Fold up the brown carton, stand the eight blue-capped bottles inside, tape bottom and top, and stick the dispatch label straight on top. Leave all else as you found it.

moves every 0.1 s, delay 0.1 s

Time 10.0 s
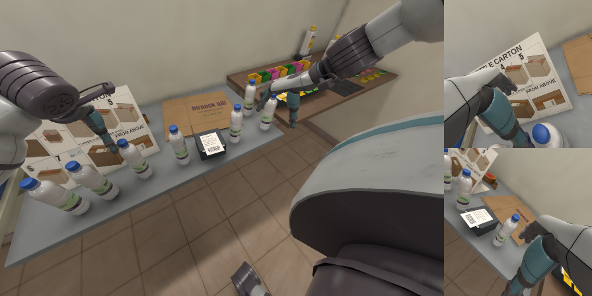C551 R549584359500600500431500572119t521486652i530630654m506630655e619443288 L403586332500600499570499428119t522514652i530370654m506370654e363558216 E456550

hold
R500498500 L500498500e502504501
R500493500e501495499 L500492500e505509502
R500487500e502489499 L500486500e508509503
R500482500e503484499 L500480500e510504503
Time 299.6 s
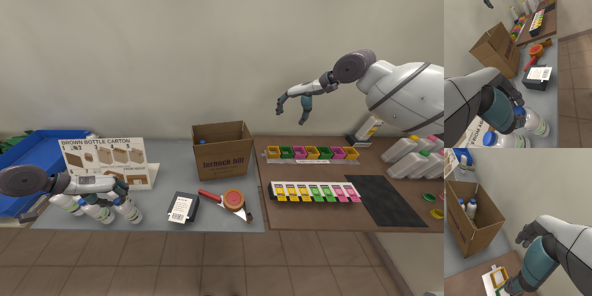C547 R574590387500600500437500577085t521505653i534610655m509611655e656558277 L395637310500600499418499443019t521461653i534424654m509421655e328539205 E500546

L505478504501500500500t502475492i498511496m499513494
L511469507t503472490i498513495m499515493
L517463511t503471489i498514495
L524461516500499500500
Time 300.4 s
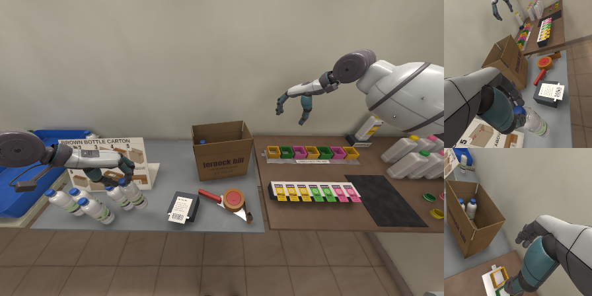C547 R574590387500600500437500577085t521505653i534610655m509611655e656558277 L409613320500600500419500442018t522461653i534424654m508421655e327539213 E500546

L530458520
L530459520500499500500
L530459520500498500500
L530459520t502472490m500515493e504494539
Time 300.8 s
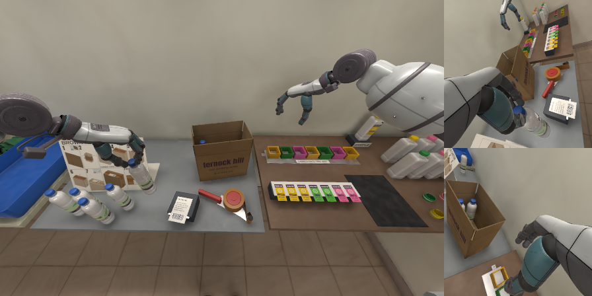C547 R574590387500600500437500577085t521505653i534610655m509611655e656558277 L421595329501600501419501441017t522461653i534424654m508421655e327540228 E500546

L529459521501499499500
L530457521501498499500
L530459520
L530459520
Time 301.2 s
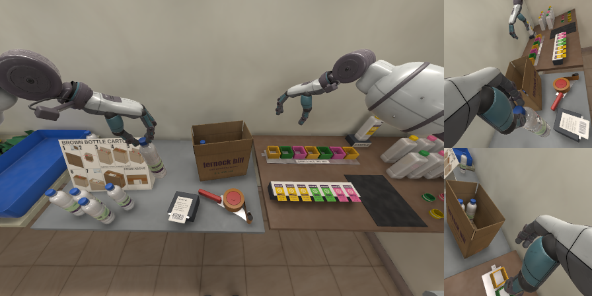C547 R574590388500600500437500577085t521505653i534610655m509611655e656559277 L434579338501600501421502439018t522461653i534424654m509421655e330538246 E500546

L530459521501499500500e514484541
L531463521501498499500
L533468522
L536479524
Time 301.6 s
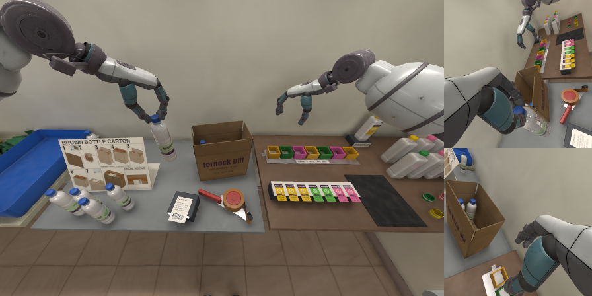C547 R574590388500600500437500577085t521505653i534610655m509611655e656558277 L447562348502600502422502437018t522461653i534424654m509421655e336532265 E500546

L540486528501499500500
L542493530e527490544
L544497530501498499500e530488542
L544498530e531491540
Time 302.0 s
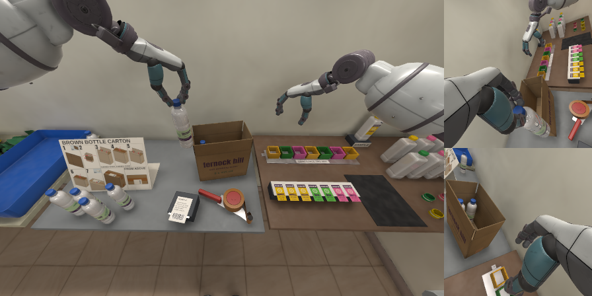C547 R574591388501600500437500577085t521505653i534610655m509611655e656559277 L463556359502600501423502436018t522461653i534424654m509421655e348527284 E500546

L544497530502499499500e534493539
L543499529e535494537
L543499530501498500500e536494535
L543499531e537495533
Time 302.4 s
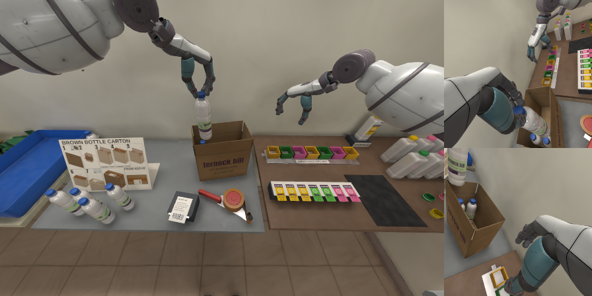C547 R574590388500600500437500577085t521505653i534610655m509611655e656559277 L482556373503600502424503435018t522461653i534424654m509421655e362524302 E500546

L544498531502499499500e539495531
L544499530502499499500t501472489i498513495e540496529
L543498530e541496527
L540497528502499499500e539496523
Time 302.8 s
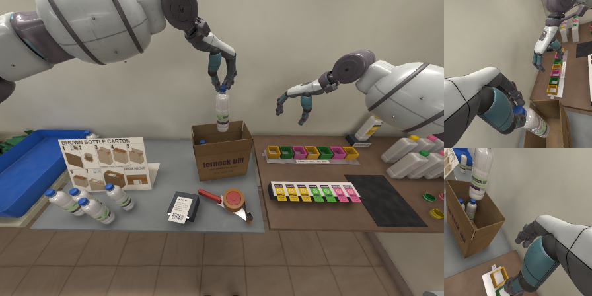C547 R574591387501600500437500577085t521505653i534610655m509611655e656559277 L501556386503600502426503433018t522461653i534424654m509421655e380521316 E500546

L535499524502498499500e535498519
L525499518e526499513
L515498512e517499508
L506498505e507499503
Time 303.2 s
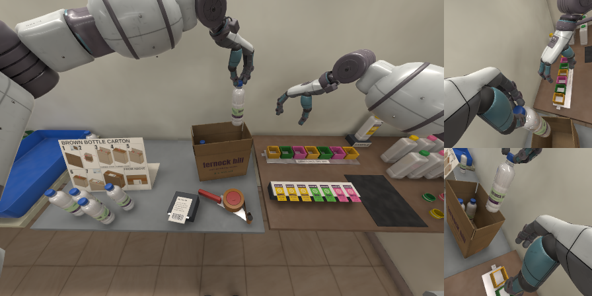C547 R574591387500600500437500577085t521505653i534610655m509611655e655558277 L516556397503600503427504432018t522461653i534424654m509421655e395520325 E500546

L501498501e501499500
hold
hold
L500504499
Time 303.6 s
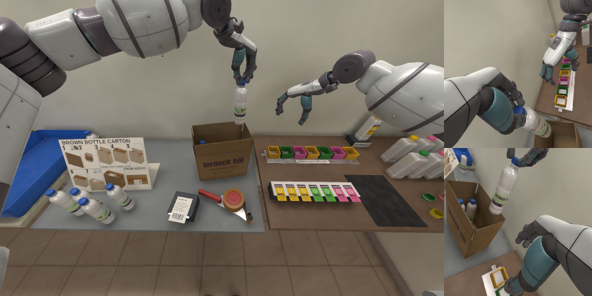C547 R574590388500600500437500577085t521505653i534610655m509611655e656559277 L519556398504600504427505432018t522461653i535424654m509421655e397520326 E500546

L500512500
L499522500
L499530500
L499536500501500499500e494518500
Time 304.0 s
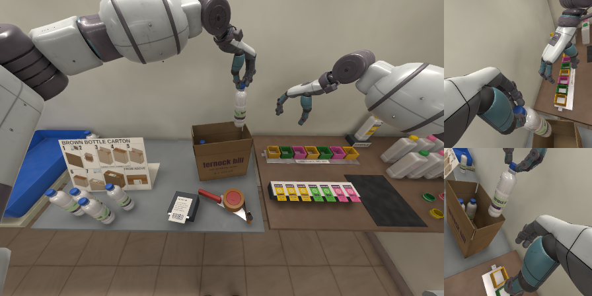C547 R574591388500600500437500577085t521505653i534610655m509611655e656559277 L518561399504600504427505432018t522461653i535424654m509421655e396523326 E500546

L499539500502500498500e492519499
L499542499502500498500e492522498
L499542499502500497500e493524498
L499543499e494523498
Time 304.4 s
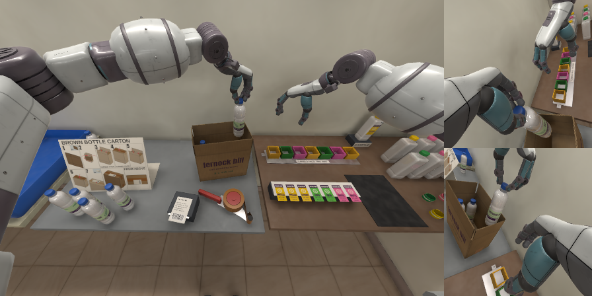C547 R574590387500600500437500577085t521505653i534610655m509611655e656559277 L518579398505600505427508432018t522461653i535424654m509421655e394532326 E500546

L499545499501500499500e497524499
L500545500e499524500
L501545500e501524500
L501546500e502525499
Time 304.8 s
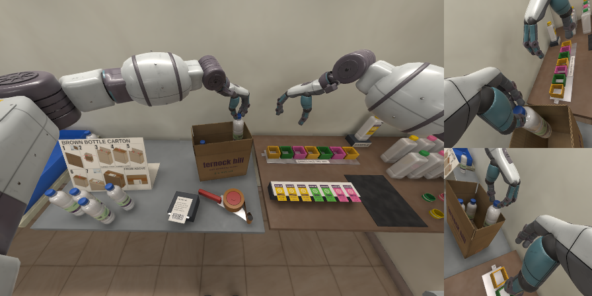C547 R574590387500600501437500577085t521505653i534610655m509611655e656558277 L518599398507600507427510432018t522461653i535424654m509421655e393542325 E500546

L500545500e502524499
L500544499e502523499
L500544498e503524499
L500536500e503520498
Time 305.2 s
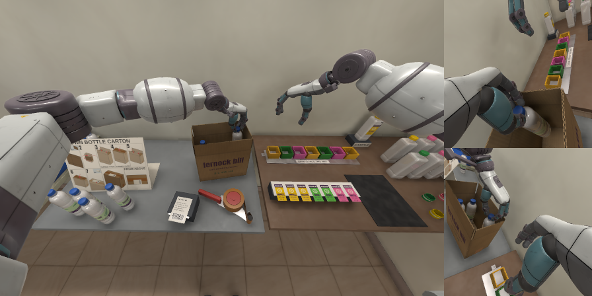C547 R574591387500600500437500577085t521505653i534610655m509611655e656559277 L518620398507600507427510432018t522461653i535424654m509421655e394553325 E500546

L499529501e503516498
L499523499e502512498
L500518499t500479493i498509497m499512495e501509499
L500509500t500493498i499503499m500504498
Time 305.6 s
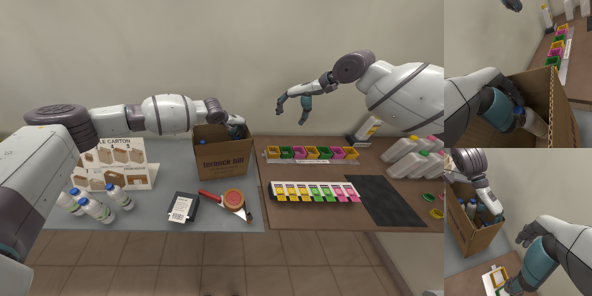C547 R574591387500600500437500577085t521505653i534610655m509611655e656559277 L518634399507600507427510432017t522461653i535424654m509421655e395561325 E500546

L500505499t500501500i500499500m500499500
L500503499
Li500499500
Lt500501500m500499500
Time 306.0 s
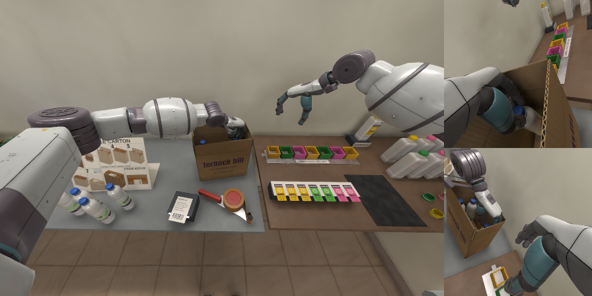C546 R574591388500600500437500577085t521505653i534610655m509611655e656559277 L518636399508599507427511432021t522463653i535423654m509419655e396562325 E500546

Lt500503500i500497500m500497500
Lt500507500i500492500m500493500
Lt500508500i499489500m500492499
Lt500505500i499489500m500493499
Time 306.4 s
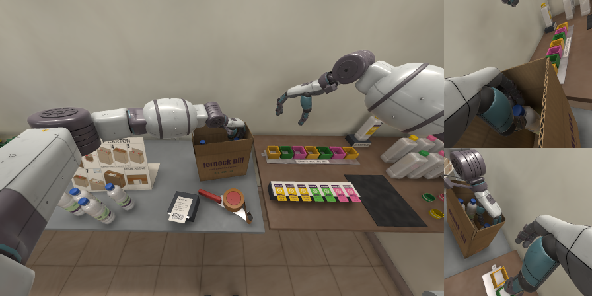C547 R574591387500600500437500577085t521505653i534610655m509611655e656559277 L518637399508599507427511432028t522466653i534420654m509416655e395563325 E500546

Li499492500
Li500494500
Lm499499500
Lm499500500
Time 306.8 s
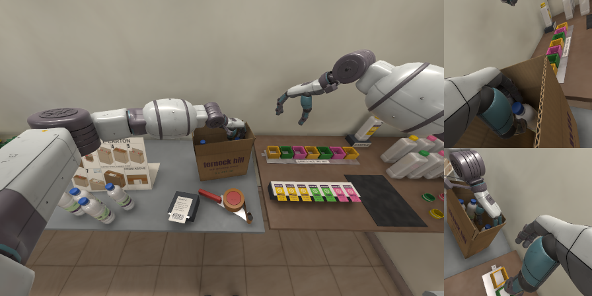C547 R574590387500600500437500577085t521505653i534610655m509611655e656559277 L518637398508599508427511432040t521471653i533411654m509410654e395563325 E500546

Li500498501m499501501
Li500499501
Lm500502500
L500497501i501500500
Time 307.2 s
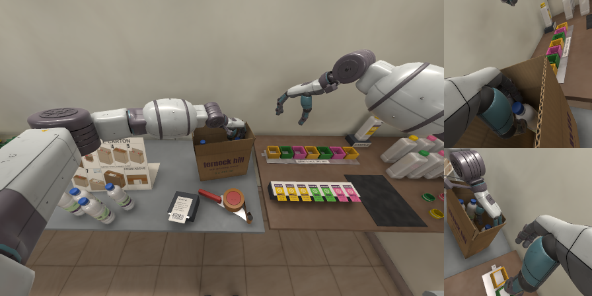C547 R574590387500600500437500577085t521505653i534610655m509611655e656559277 L518637399508599507427511432040t521471653i533410655m509410655e395563325 E500546

L500493501i501500500m500502499
L500484502500499500500i501501500
L500476502m500502500
L500467502
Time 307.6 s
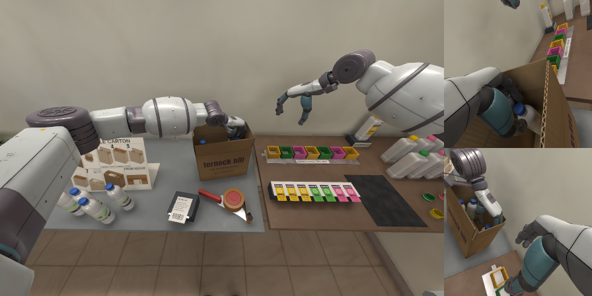C547 R574591387500600500437500577085t521505653i534610655m509611655e656559277 L518634399508599507427511432038t521471653i534412655m509413654e395561325 E500546

L499460501499499500500e497475503
L499452500i500501500m499499500
L498449499
L493452496m500499500
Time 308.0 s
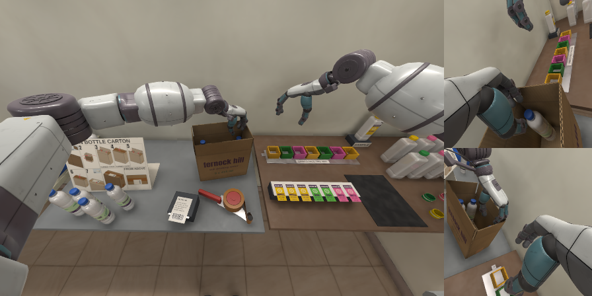C547 R574590387500600500437500577085t521505653i534610655m509611655e656559277 L518617399508599507428511431038t521471653i534412655m509414654e393552325 E500546

L486458492t500502500i500498500m501498500e486476494
L474472487499501501500t500503500i500497500m501497500e476481488
L464484482e468489481
L456495478499502501500e461496475
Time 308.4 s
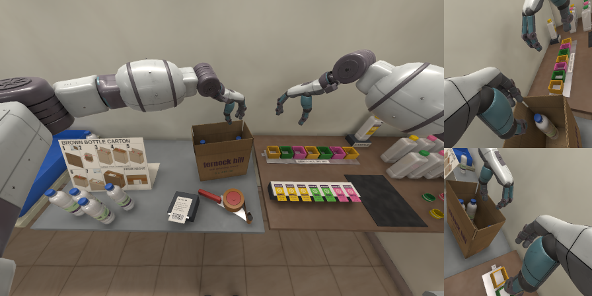C547 R574590387500600500437500577085t521505653i534610655m509611655e656559277 L512600396507599507428510432041t521473653i534411655m509411654e386543322 E500546

L452497476499502501500e458497470
L450500475e458498467
L450500475498501501500
L450502475498502501500
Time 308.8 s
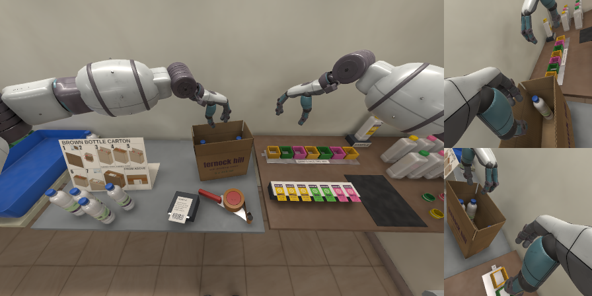C547 R574591388500600500437500577085t521505653i534610655m509611655e656559277 L492598386506600506426509433044t521474653i534410655m509410654e369542310 E500546

L451505476499502501500
L451508476499502501500e466501461
L451511476498502501500e468500460
L451513476e470502458
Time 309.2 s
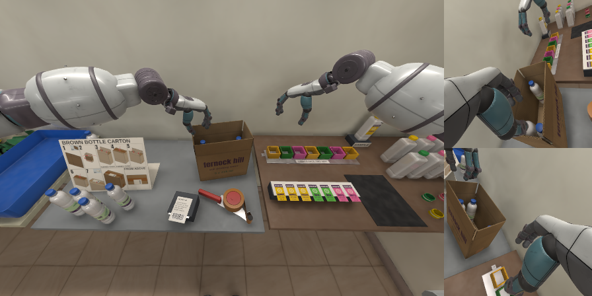C547 R574591388500600500437500577085t521505653i534610655m509611655e656559277 L471600375505600505424508435044t521474653i534410655m509410654e353542293 E500546

L452515476498501501500e472503457
L452514476498502501500e475503456
L452514476e477502455
L452514476499501501500
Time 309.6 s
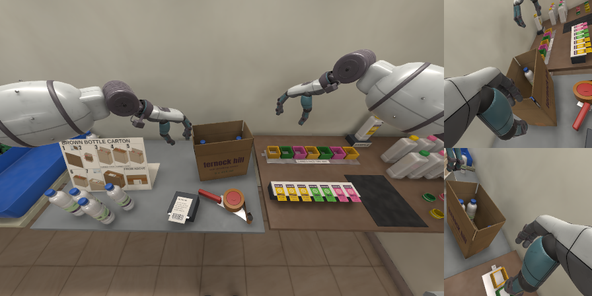C547 R574590387500600500437500577085t521505653i534610655m509611655e656559277 L450606364504600504423506437044t521474653i534410655m509410654e340543274 E500546

L453515476499502502500
L452513477499502502500
L452513477
L452514476498501501500
